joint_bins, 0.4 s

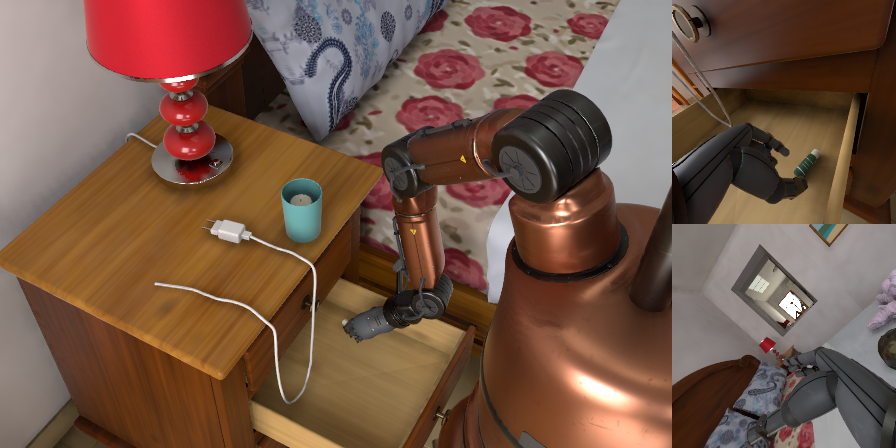R joints 10 37 3 121 -46 -67 95, 554 -63 706, 30 94 16, 95 -30 -4, 81, tips 13 -10 103, 18 89 104, 3 90 105, -11 90 102. L joints 67 105 -6 74 37 -58 59, 113 477 42, 33 37 -87, 81 -58 7, 21, tips 12 -16 104, 13 -63 105, 5 -37 62, -8 -34 55. Torso joints 18. Camera -761 30 1350, 60 35 -72, 49 -87 -1

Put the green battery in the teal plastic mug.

128 128 128 128 128 128 128 255 128 128 128 128 128 128 128 128 128 128 128 128 129 126 132 124 141 135 119 61 128 127 128 128 129 128 128 128 128 128 128 128 128
